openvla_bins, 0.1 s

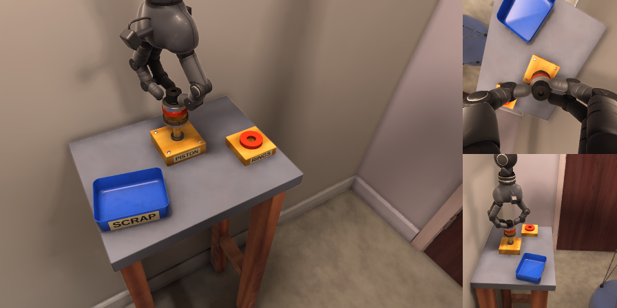R -106 -103 594, -4 71 70, -79 -46 42, 29, tips 0 -26 159, 15 25 161, -15 25 161. Camera 476, 5 -71 -70

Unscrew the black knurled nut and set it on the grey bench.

128 128 129 127 137 137 30 128 128 128 128 128 128 128 128 128
